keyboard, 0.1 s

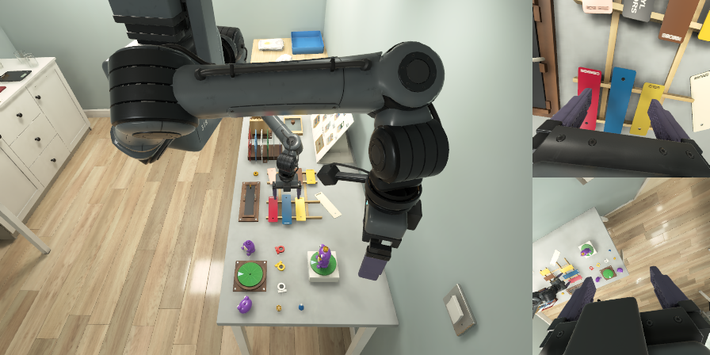R 154 449 269, 0 100 0, -28 0 -96, 94. L 44 1045 888, 0 100 1, 100 0 -2, 94. Base. Camera 1109, -3 72 69, 100 5 0

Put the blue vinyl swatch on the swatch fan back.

L> a1 f6 x40
